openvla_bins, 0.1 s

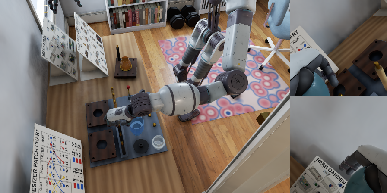R -437 -501 1250, 0 60 80, -91 33 -24, 119, tips 21 -14 152, 30 130 154, 6 130 155. L -137 145 1135, -3 60 80, 100 5 0, 14, tips 24 -34 133, 26 -83 135, 9 -54 93. Base. Camera 1162, -1 -60 -80

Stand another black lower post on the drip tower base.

128 128 128 128 128 128 255 128 128 128 128 128 128 128 128 128 128 133 134 128 128 128 31 128 128 128 128 128 128 128 128 128 128 128 128
